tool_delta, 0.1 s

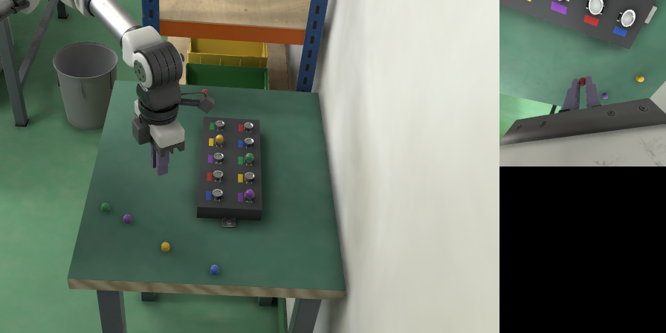R -100 832 862, -1 100 0, 51 0 -86, 13. Camera 1701, 6 69 72, 100 -8 0

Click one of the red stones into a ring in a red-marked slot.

R552521499500501500487
